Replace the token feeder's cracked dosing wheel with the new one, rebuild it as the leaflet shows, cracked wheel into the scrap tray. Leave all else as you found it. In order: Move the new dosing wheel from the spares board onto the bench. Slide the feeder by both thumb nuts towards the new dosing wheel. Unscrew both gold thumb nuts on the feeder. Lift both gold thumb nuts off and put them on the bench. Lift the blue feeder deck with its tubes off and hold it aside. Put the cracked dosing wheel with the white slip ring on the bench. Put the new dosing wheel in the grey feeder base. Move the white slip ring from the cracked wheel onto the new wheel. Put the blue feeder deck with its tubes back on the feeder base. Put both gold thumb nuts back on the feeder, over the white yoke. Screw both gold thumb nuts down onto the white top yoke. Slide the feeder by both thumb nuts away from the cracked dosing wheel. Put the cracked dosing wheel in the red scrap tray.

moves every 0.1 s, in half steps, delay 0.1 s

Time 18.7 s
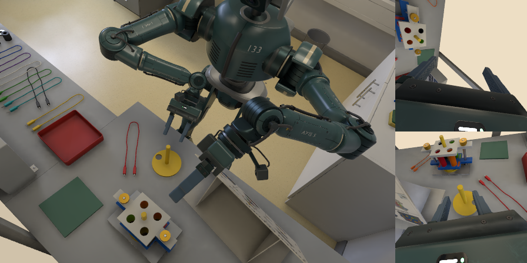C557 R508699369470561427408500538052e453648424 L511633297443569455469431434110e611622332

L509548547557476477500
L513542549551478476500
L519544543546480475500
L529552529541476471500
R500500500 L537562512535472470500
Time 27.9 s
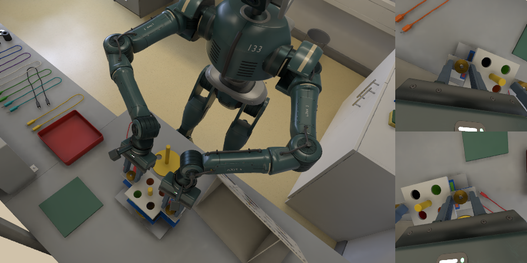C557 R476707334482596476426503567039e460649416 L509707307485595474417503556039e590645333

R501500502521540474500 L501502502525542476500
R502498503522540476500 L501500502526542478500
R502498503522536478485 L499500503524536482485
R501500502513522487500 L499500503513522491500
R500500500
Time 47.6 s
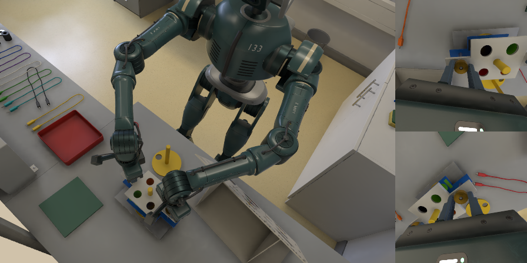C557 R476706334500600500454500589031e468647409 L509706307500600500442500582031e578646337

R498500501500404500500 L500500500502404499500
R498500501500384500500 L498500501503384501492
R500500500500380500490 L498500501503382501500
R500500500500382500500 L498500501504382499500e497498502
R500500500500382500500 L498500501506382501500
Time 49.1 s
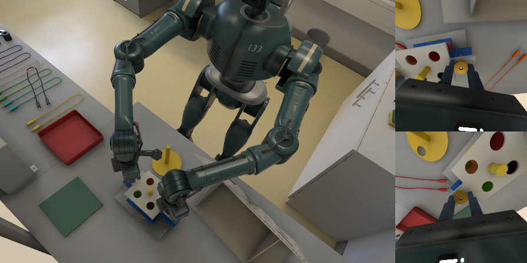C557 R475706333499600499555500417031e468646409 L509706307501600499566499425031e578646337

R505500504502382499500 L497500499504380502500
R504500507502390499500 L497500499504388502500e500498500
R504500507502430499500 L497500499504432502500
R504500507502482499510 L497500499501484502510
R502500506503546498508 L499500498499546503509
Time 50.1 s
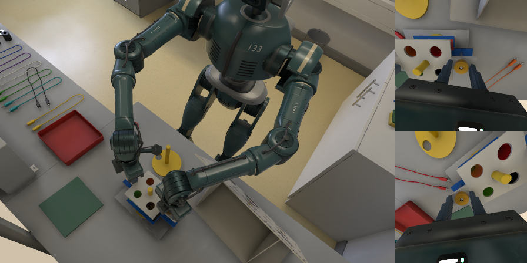C557 R476706334500600500540500408039e468646409 L509706307500600500553500415040e578646337

R500500500500620500500 L500500500497618499500
R500500500502620499500 L500500500497618499500e498496501
R500500500502618499500 L498500501498620501500
R500500500500618500500 L500500500498620501500
R500500500501618502500 L500502500496618501500e502498499
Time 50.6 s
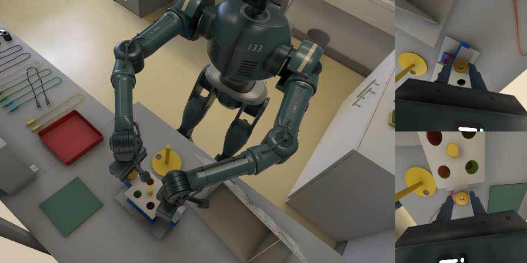C557 R476706334500600500435500424039e468646409 L509706307500600500446500416040e578646337

R500500500501618502500 L499500498496618501500
R500500500500618500500 L502498499497618499500
R500500500500620500500 L500500500498618501500
R500500500502620499500 L500500500497618502500e501498497
R500500500502618499500 L500500500497620502500
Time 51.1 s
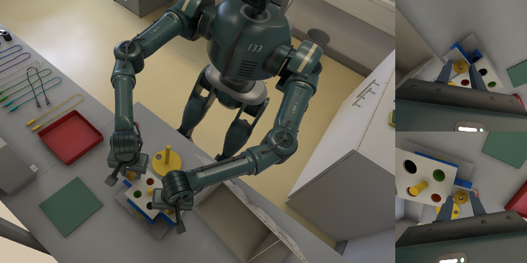C557 R476706334500600500407500536039e468647409 L509706307500600500403500522040e578646337

R500500500500618500500e498510504 L500500500496620501500
R500500500500610500485 L500502500497610499485e498496501
R500500500500568500500 L500500500498566501500
R500500500500514500500 L500498500500512500500
R499500503501452502500 L500498500502452499500
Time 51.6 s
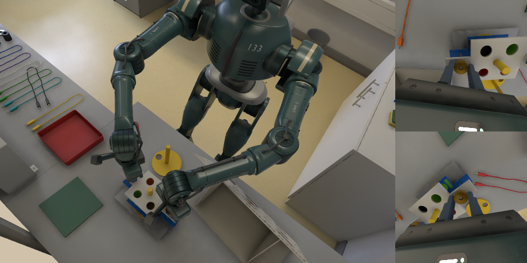C557 R476706334501600500454501589031e468648409 L509706307500600500442500581031e578645337

R499500503501404502500 L500498500503406501500
R498500501500384500492 L500498500503386501500
R500500500500380500500 L498498501504382499490e501494502
R500500500498382501500 L498498501504380499500
R500500500500382500500 L498498501503382501500
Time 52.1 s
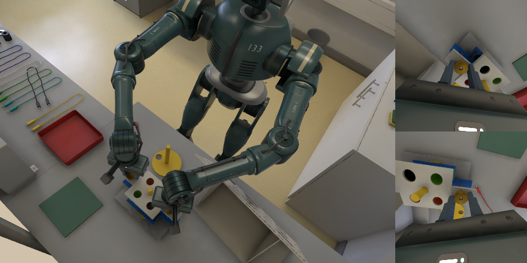C557 R475706334500600500400500508030e468648409 L509706307500600500400500494031e578645337

R502500499500380500500 L498498501503382501500
R503500501498380501500 L498498501503382501500
R503500501499382498500 L497498502503382501500e498498501
R503500501499382498500 L497498502504382499500
R506500501500380500500 L496498501506382501500
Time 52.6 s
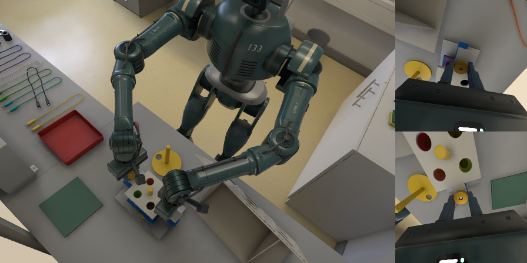C557 R475706334499600500449500414030e468646409 L509706307501600499462500408031e578646337

R506500501500380500500 L497498499504382502500e499498498
R506500501499380498500 L497498499503382501500
R505500504501382497500 L497498499503380501500
R505500504502382499500 L497498499504380502500
R505500504500380500500 L497498499504382502500e500498500
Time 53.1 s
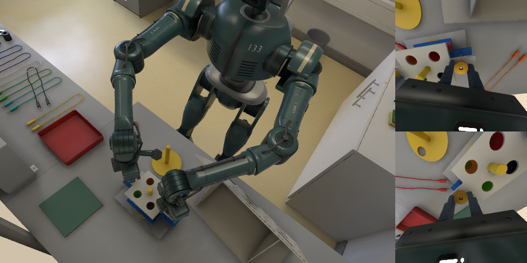C557 R475706333499600500555500416030e468646409 L509706307501600499566499425031e578646337

R505500504500380500500 L497498499504382502500
R504500507502390499500 L497498499502390503500
R504500507502430499500 L497498499501430502500
hold
L499498498499496503500
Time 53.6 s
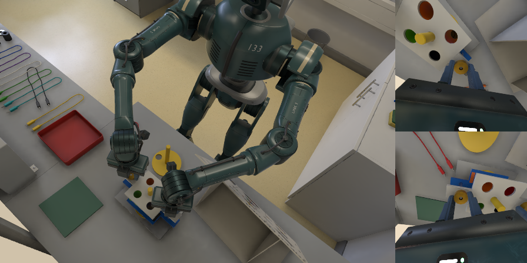C557 R475706333499600498597500477030e467646409 L509706307501600500600499491031e578646337

hold
hold
R501498502500500500500
hold
hold
hold
R500500500500500500500
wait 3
R501500502502510499510 L499498498499508503510
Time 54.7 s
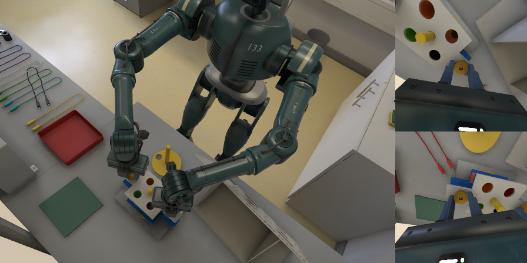C557 R475706333499600499597500478030e468646409 L509706307501600500600499491031e578647337

R502500503503552498509 L499498498499550503508
R502500506502594499500 L500500500498594501500
R501500504500614500500 L500502500498614501500
R499500503500618500500 L498502501498618501500e500494500
R500500500502618499500 L500502500496618501500
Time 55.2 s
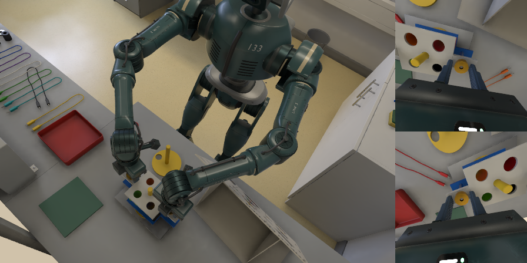C557 R476706334500600500551500414039e467646409 L509706307500600500562500422039e578646337

R500500500502618499500 L500500500496618501500
R500498500500618500500 L500500500498618501500
R500500500500616500500 L500500500498618501500
R500500500500616500500 L500500500496618501500e502492499
R500502500502618499500 L500500500496618501500
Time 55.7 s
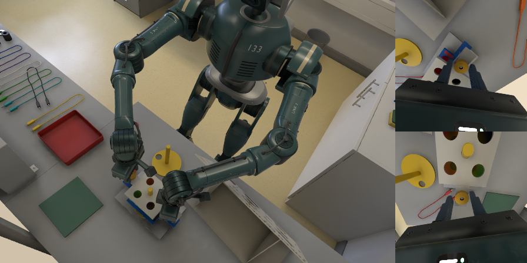C557 R476706334500600500446500416039e467647409 L509706307500600500457500410039e578646337

R500500500502618499500 L500498500497616499500
R500500500501610502485 L500500500497608499485
R500500500501566502500 L500500500498566501500
R500500500500512500500 L500500500500514500500
R503500501500452500500 L499500498500452500500
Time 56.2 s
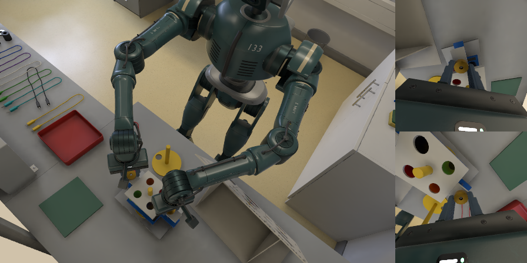C557 R475706334500600500403500474031e468647409 L509706308500600500408500461032e578646337

R503500501499406498500 L499500498501406502500e501498497
R503500501499384498492 L499500498503386501500
R503500501500380500500 L499500498503380501490
R504500502500380500500 L499500498504380499500e498498501
R504500502500380500500 L499500498504380499500
